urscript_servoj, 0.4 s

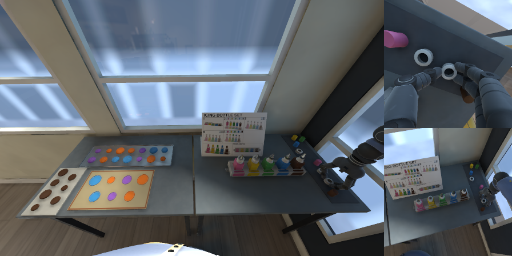R joints 103 72 -124 94 -69 2 -103, 657 -673 815, -1 -1 -100, -83 -56 1, 25, tips 0 -24 175, 15 23 177, -15 23 177. Torso joints 705. Base. Camera 137 10 1529, 73 17 -66, 23 -97 -1
servoj([1.7979, 1.2619, -2.1639, 1.6375, -1.1976, 0.0326, -1.7961])
rq_move(214)
set_thumb([0.000, -0.024, 0.175])
set_index([0.015, 0.023, 0.177])
set_middle([-0.015, 0.023, 0.177])
set_torso([0.705])
set_base([0.000, 0.000, 0.0000])

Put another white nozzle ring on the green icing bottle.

servoj([1.8108, 1.2653, -2.1568, 1.6433, -1.2171, 0.0359, -1.8033])
rq_move(240)
set_thumb([0.000, 0.001, 0.165])
set_index([0.015, 0.002, 0.170])
set_middle([-0.015, 0.004, 0.171])
set_base([0.000, 0.000, 0.0001])
